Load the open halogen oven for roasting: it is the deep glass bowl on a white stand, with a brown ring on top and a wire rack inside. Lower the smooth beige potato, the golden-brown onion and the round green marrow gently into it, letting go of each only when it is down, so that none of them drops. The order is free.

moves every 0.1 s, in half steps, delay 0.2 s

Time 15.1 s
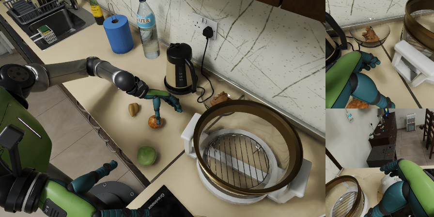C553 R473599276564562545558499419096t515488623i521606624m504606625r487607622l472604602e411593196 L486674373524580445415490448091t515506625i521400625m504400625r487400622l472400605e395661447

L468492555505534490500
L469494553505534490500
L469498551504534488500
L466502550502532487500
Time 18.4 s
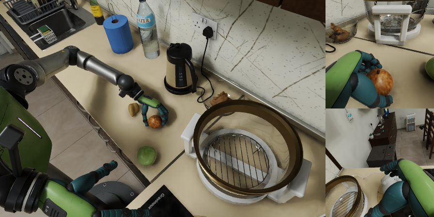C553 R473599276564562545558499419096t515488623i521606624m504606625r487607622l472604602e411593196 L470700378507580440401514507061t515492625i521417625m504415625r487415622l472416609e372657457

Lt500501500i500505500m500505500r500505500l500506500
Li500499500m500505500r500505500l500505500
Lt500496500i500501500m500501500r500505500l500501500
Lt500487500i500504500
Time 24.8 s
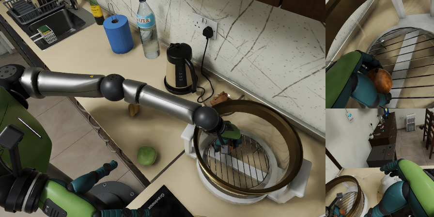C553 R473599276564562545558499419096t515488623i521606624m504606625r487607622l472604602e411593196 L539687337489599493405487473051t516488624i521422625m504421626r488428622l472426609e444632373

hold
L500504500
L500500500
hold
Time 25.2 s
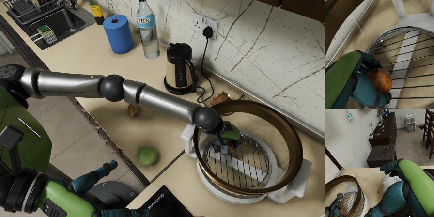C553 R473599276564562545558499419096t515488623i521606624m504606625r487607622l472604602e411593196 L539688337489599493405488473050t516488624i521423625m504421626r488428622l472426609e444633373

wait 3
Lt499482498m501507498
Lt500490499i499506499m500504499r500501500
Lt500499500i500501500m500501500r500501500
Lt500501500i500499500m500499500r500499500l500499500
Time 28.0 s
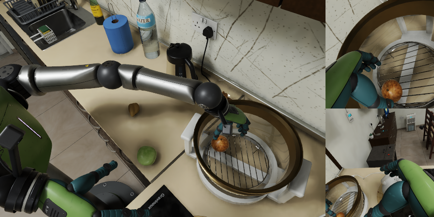C553 R473599276564562545558499419096t515488623i521606624m504606625r487607622l472604602e411593196 L538659340488599491403487482081t515501624i521405625m504405625r487405621l472404606e445618383

L442444558490514495500e472494623
L431460566490516495500
L424478568490516495500
L422492569490516495500
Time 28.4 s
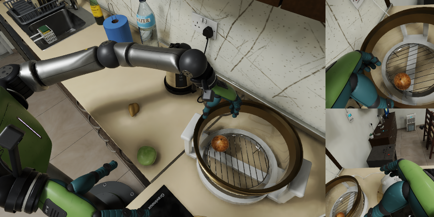C553 R473599276564562545558499419096t515488623i521606624m504606625r487607622l472604602e411593196 L527644351491599486401489493081t515501624i521405625m504405625r487405621l472404606e439616409

L418504570490516495500
L419512567490514495500
L419518567490514497500
L421522567490514497500e415524586
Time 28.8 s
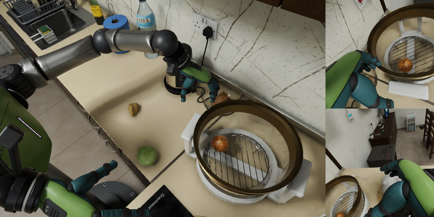C553 R473599276564562545558499419096t515488623i521606624m504606625r487607622l472604602e411593196 L510643366493598480400494505081t515501624i521405625m504405625r487405621l472404606e425623433

L423526566490514497500
L423528566490514497500
L421532567490514497500
L423534564490514497500
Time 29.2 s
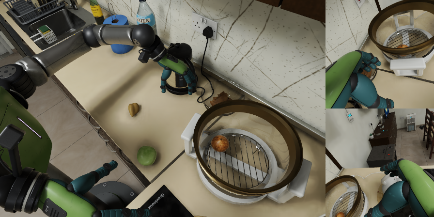C553 R473599276564562545558499419096t515488623i521606624m504606625r487607622l472604602e411593196 L491648382495596473401499517081t515501624i521405625m504405625r487405621l472404606e406628451

L422536562490514497500
L424536562490512497500
L424540564490512497500
L426540561491514499500
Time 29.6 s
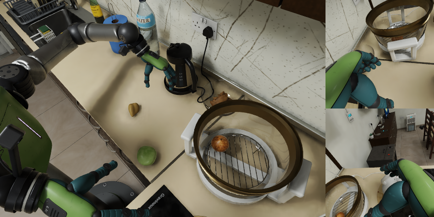C553 R473599276564562545558499419096t515488623i521606624m504606625r487607622l472604602e411593196 L474656396495594467404504527081t515501624i521405625m504405625r487405621l472404606e382630462

L427544559491514499500
L426546557490512497500
L429548552491512499500
L436550543494512500500
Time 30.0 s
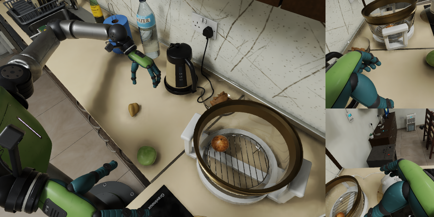C553 R473599276564562545558499419096t515488623i521606624m504606625r487607622l472604602e411593196 L457665408493592461407508536081t515501624i521405625m504405625r487405621l472404606e359623466

L452552527496508499500
L468546511496506499500
L484528501
hold
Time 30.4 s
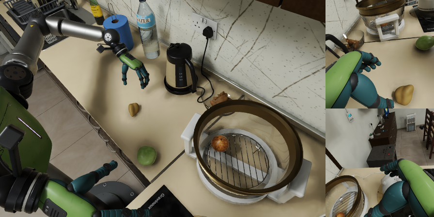C553 R473599276564562545558499419096t515488623i521606624m504606625r487607622l472604602e411593196 L447674414491590458409510541081t515501624i521405625m504405625r487405621l472404606e350618465

hold
L500500500
L499504498
L497528486500496500500
L493554473500492500500
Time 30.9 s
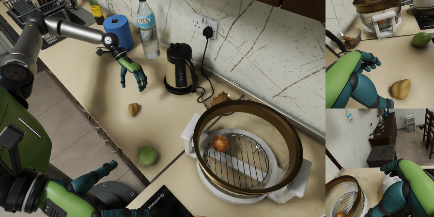C553 R473599276564562545558499419096t515488623i521606624m504606625r487607622l472604602e411593196 L446677414491590457410510542081t515501624i521405625m504405625r487405621l472404606e349618465

L491568467500492500500
L491570467500492500500t500497500i500503500m500503500r500503500l500502501
L490566470500494500500t500495500i500502500m500502500
L489558474500494500500t500490501i499504501m500503501r500505500l500505502
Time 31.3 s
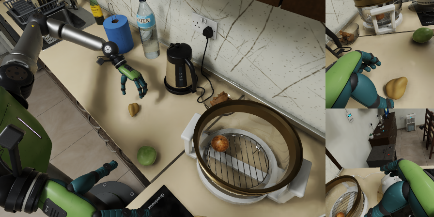C553 R473599276564562545558499419096t515488623i521606624m504606625r487607622l472604602e411593196 L444689409493590457408510537081t515501624i521405625m504405625r487405621l472404606e352620466

L493546479t500497500i500504500m500504500
L495534485t500495500i500503500m500502500
L497518492t500502500i500499500m500502500
Lt500499500i500499500
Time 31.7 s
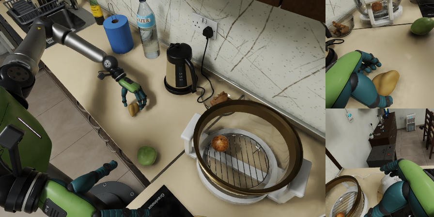C553 R473599276564562545558499419096t515488623i521606624m504606625r487607622l472604602e411593196 L442701403494590456406510534069t515494624i521410626m504410625r488410621l472409608e355623466

Lt500502500i500501500m500501500
Lt500503500
Lt499500500i500501500m500503500r500503500l501502501
Lt500499500i500499500m500501500
L500500500t500494500i500502500m500501500
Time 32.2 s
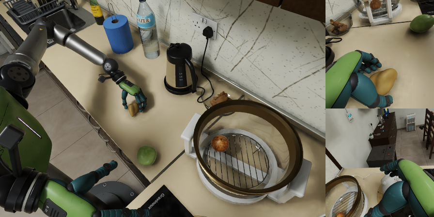C553 R473599276564562545558499419096t515488623i521606624m504606625r487607622l472604602e411593196 L442701403494590456406510534068t515494625i521410626m504411625r488411621l472409609e355624466

Lt500487500i500505500m500502500l500501500
Lt500483499i500508500m500504500
Lt499504500i500501500m500501500
Lt499511500
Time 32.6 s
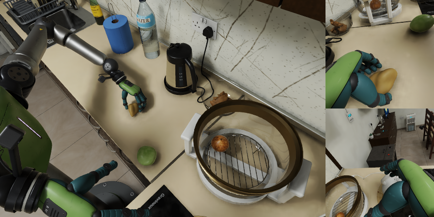C553 R473599276564562545558499419096t515488623i521606624m504606625r487607622l472604602e411593196 L442701403494590456406510534054t515484625i521415626m504414625r488413621l473412609e355624466

Lt499514500
Lt500507499
hold
Lt500498500i500502500m500503500r500503500l500504500
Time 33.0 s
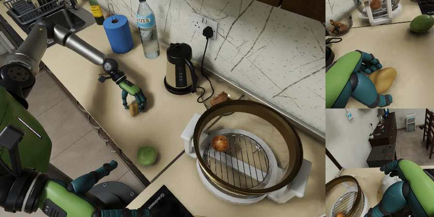C553 R473599276564562545558499419096t515488623i521606624m504606625r487607622l472604602e411593196 L442701403494590456406510534066t515495624i521414626m504413625r488413621l473411609e355624466

Lt500493500i500504499m500505500r500505500l500506500
Lm500505500r500505500
Lt500494500i500505500m500499500r500505500l500505500
Lt500495500i500506500m500498500r500505500l500505500
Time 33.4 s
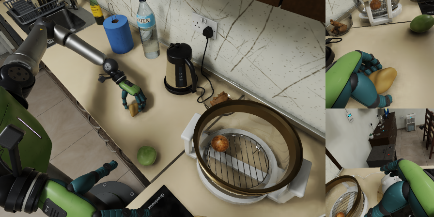C553 R473599276564562545558499419096t515488623i521606624m504606625r487607622l472604602e411593196 L442701403494590456406510534057t515490624i521417625m504417625r488417621l473417609e355624466

Lt500495500r500505500l500505500
Lt500496500i500505500r500505500l500505500
Lt500498500i500501500m500501500r500502500l500500501
Lt501491500i500504500m500503500l500499500
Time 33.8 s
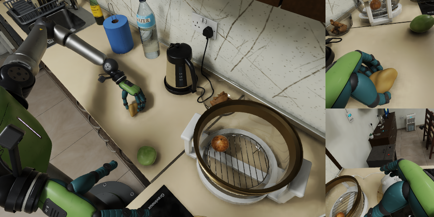C553 R473599276564562545558499419096t515488623i521606624m504606625r487607622l472604602e411593196 L442701403494590456406510534052t515486624i521422625m504415625r488423621l472423609e355624466

Lt501485498i500508499m500505499r500499500
L500500500t501484498i500509499
L500496500t501484497i499512498m500506499r500502500l500501500
L502488499i499513498r500504500l500502500
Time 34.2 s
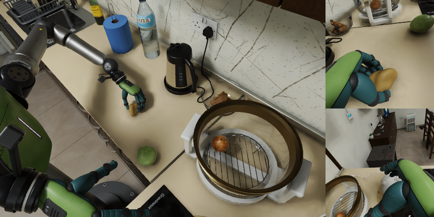C553 R473599276564562545558499419096t515488623i521606624m504606625r487607622l472604602e411593196 L442701403494590456406510534047t515482624i522422625m504417625r488423621l472422609e355624466

L508474497502498499500t501485497m500507499r500503500l500503500
L515458493
L528438484500496500500t500484497r500502500
L545422472500494500500
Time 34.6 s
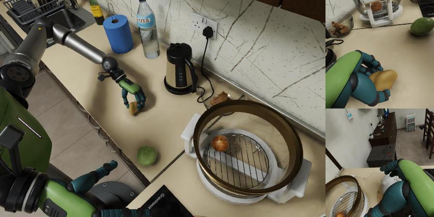C553 R473599276564562545558499419096t515488623i521606624m504606625r487607622l472604602e411593196 L444695401495590457406510533044t515481624i521425625m504419625r487424622l472425609e354623466

L557418464502492499500
L562422458503490501500
L564426457503488501500e566524495
L567428456502488499500
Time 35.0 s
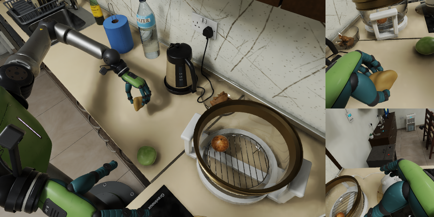C553 R473599276564562545558499419096t515488623i521606624m504606625r487607622l472604602e411593196 L457677393497591459404509526044t515481624i521425625m504419625r487424622l472425609e361627465

L569430453502490499500
L568432452503490501500
L572434450504488501500
L574436450504488499500
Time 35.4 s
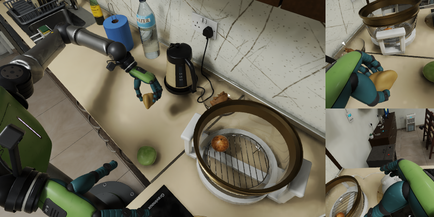C553 R473599276564562545558499419096t515488623i521606624m504606625r487607622l472604602e411593196 L472662384500592461402508519044t515481624i521425625m504419625r487424622l472425609e380631462

L573438448504488499500
L571440448503488501500
L575444447503488501500e595480444
L577450446504488501500e589474440
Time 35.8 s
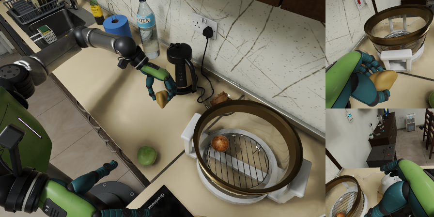C553 R473599276564562545558499419096t515488623i521606624m504606625r487607622l472604602e411593196 L488649372503593463401507510044t515481624i521425625m504419625r487424622l472425609e402632453

L581454445506488500500e589472432
L580462443504486501500e581474426
L584472442504486501500e576474419
L586484441504486501500e570476413
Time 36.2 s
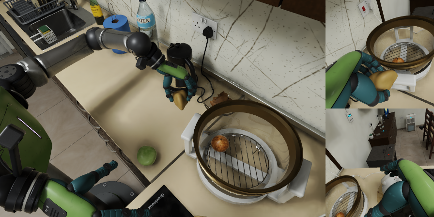C553 R473599276564562545558499419096t515488623i521606624m504606625r487607622l472604602e411593196 L506640360505594467400506500044t515481624i521425625m504419625r487424622l472425609e421626438

L588502441506484500500e562482409
L584518442506484500500e555488407
L579540446504484501500e546498411
L574556450504484501500
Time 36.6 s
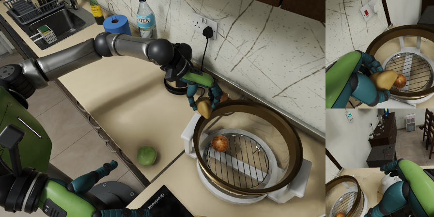C553 R473599276564562545558499419096t515488623i521606624m504606625r487607622l472604602e411593196 L525641347508596472401505489044t515481624i521425625m504419625r487424622l472425609e435622418

L566572457506486500500
L559584461506486500500
L552590467504488501500m500505500r501503499
L545594472504490501500
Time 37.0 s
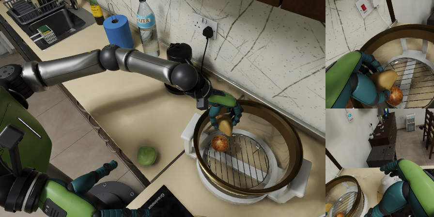C553 R473599276564562545558499419096t515488623i521606624m504606625r487607622l472604602e411593196 L539657338509597477402504479044t515481624i521425625m504419625r487424622l472425609e442625398

L539590478504490501500
L533584480503492501500
L527572487502494499500e501514434
L520566491502494499500e498506439
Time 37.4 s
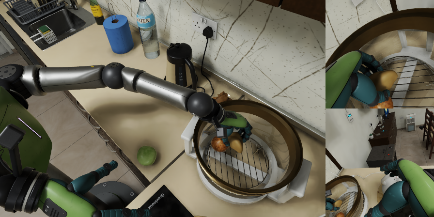C553 R473599276564562545558499419096t515488623i521606624m504606625r487607622l472604602e411593196 L547675332509597479404503473044t515481624i521425625m504419626r488424621l472425609e444631381

L515552495502496499500e498508450
L509542495502498499500
L504524499
hold
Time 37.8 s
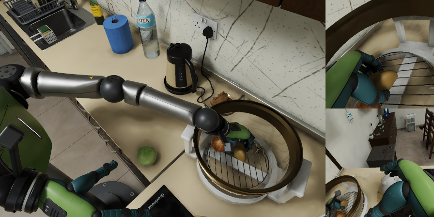C553 R473599276564562545558499419096t515488623i521606624m504606625r487607622l472604602e411593196 L549686331509598481405504470044t515481624i521425625m504419626r488424621l472425609e444633370

hold
hold
hold
L500502500
L500504500
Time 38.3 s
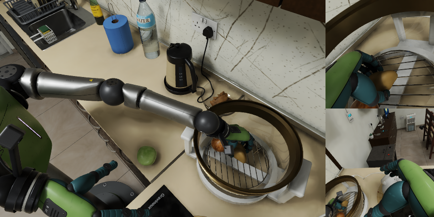C553 R473599276564562545558499419096t515488623i521606624m504606625r487607622l472604602e411593196 L550686331510598481405504470044t515481624i521425625m504419626r488424621l472425609e443633369

L500506500
L500498500
hold
hold
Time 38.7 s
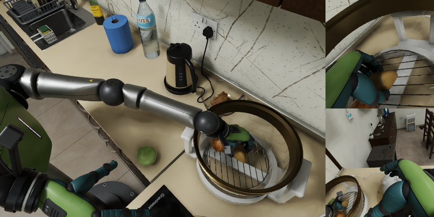C553 R473599276564562545558499419096t515488623i521606624m504606625r487607622l472604602e411593196 L550687331510598481405504470044t515481624i521425625m504419626r488424621l472425609e443633369

hold
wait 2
L500500500
L500502500
L500504500
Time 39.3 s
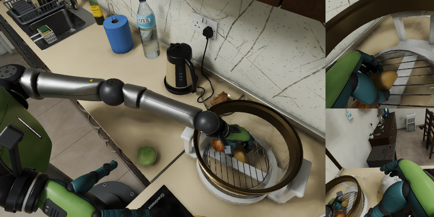C553 R473599276564562545558499419096t515488623i521606624m504606625r487607622l472604602e411593196 L550686331510598481405504470044t515481624i521425625m504419626r488424621l472425609e443633369

L499504498
L499506498
L500498500
hold
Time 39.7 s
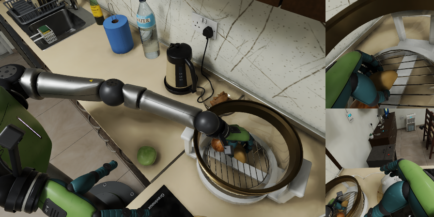C553 R473599276564562545558499419096t515488623i521606624m504606625r487607622l472604602e411593196 L550687331510598481405504470044t515481624i521425625m504419626r488424621l472425609e443634369

hold
L500500500
hold
hold
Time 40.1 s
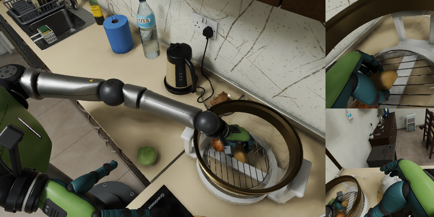C553 R473599276564562545558499419096t515488623i521606624m504606625r487607622l472604602e411593196 L550687331510598481405504470044t515481624i521425625m504420626r488424621l472425609e443633369

L500500500
L500502500
L500504500
L500504500t502483497m501505499r500502500
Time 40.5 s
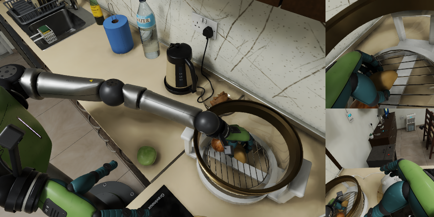C553 R473599276564562545558499419096t515488623i521606624m504606625r487607622l472604602e411593196 L550687331510598481405504470044t515481624i521425625m504420626r488424621l472425609e443634369

L499506498
L499506498
L500506500
L500500500
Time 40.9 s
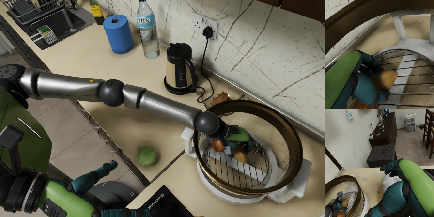C553 R473599276564562545558499419096t515488623i521606624m504606625r487607622l472604602e411593196 L550687331510598481405504470043t515481624i521425625m504420626r488424622l472425609e443634369

hold
hold
hold
hold
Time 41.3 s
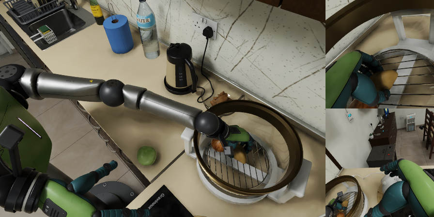C553 R473599276564562545558499419096t515488623i521606624m504606625r487607622l472604602e411593196 L550687331510598481405504470043t515481624i521425625m504420625r488424622l472425609e443634369

hold
Lt501490498i499506499m500502499r500501500
Lt500498500i500501500m500501500r500501500
Lt500501500i500499500m500499500r500499500l500499500
Lt500501500i500498500m500498500r500498500l500498500
Lt500502500i500498500m500497500r500497500l500497500
Lt500502500i500497500m500497500r500497500l500497500
Lt500508500i500493500m500493500r500492500l500490500
